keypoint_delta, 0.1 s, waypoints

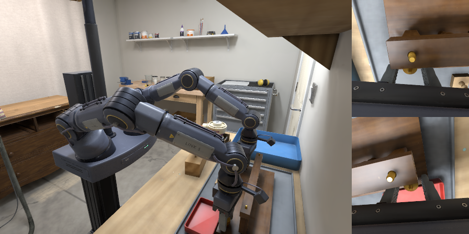R 149 493 427, 0 100 0, -61 0 -79, 42. L 309 493 713, 0 100 0, -61 0 -80, 42. Base. Camera 542, 0 33 94, 100 1 0

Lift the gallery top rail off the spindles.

R499470500502500500502500500 L501470500498500500498500500 B500500500
